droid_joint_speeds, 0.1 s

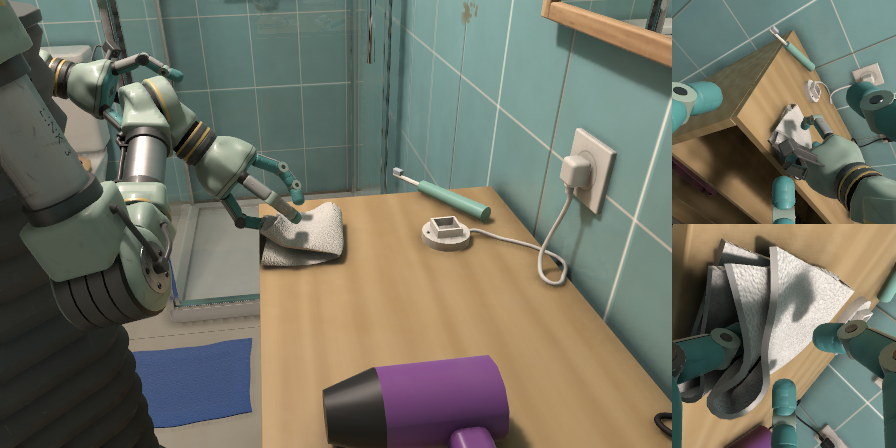R joints 6 16 -38 120 25 -146 136, 398 -259 891, 43 -59 -68, 40 -55 74, 43, tips 0 -30 147, 26 15 146, -25 15 146. L joints 11 33 -52 134 19 -51 -142, 398 -9 1005, 64 -70 -33, 22 -24 95, 89, tips 0 53 147, 46 -26 147, -45 -27 147. Torso joints 494. Camera -109 -752 1288, 67 53 -51, 61 -79 -2

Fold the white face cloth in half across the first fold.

[-0.14, -0.23, 0.00, 0.08, -0.25, -0.07, -0.11, 0.67, 0.000, 0.000, 0.000, 0.000, 0.000, 0.000, 0.000, 0.000, 0.000, 0.00, 0.00, 0.00, 0.00, 0.00, 0.00, 0.00, 0.37, 0.000, 0.000, 0.000, 0.000, 0.000, 0.000, 0.000, 0.000, 0.000, 0.000]
